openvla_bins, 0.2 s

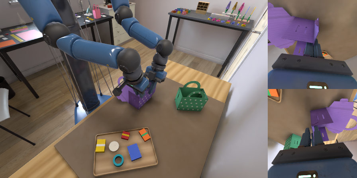R 29 20 587, 20 49 85, -77 -46 45, 16. L 83 9 665, -24 85 46, 77 46 -45, 6. Base. Camera 552, 2 -72 -69

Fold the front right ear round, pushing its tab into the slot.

135 133 144 128 128 127 39 128 128 128 128 128 128 16 128 128 128
